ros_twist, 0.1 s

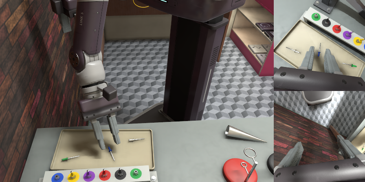R 413 -38 196, 0 0 -100, 0 100 0, 94. L 504 260 40, 14 55 -82, 97 -25 0, 29. Camera 698 606 542, -49 -59 -65, -77 64 0

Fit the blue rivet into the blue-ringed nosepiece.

right_twist: {linear: {x: 0.000, y: 0.000, z: 0.000}, angular: {x: 0.00, y: 0.00, z: 0.00}}
right_gripper: {position: 0.094}
left_twist: {linear: {x: 0.000, y: 0.000, z: 0.000}, angular: {x: 0.04, y: -0.01, z: 0.01}}
left_gripper: {position: 0.029}
